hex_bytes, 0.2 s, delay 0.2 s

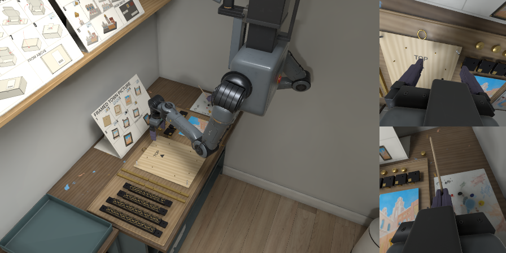R 148 1263 1636, -68 66 32, 43 0 90, 5. L -151 1267 1328, 0 100 0, 43 0 90, 94. Base. Camera 1370, 1 68 74, 100 -2 0

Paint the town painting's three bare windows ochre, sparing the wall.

836800920800800800FF5800800800800800800000800800800
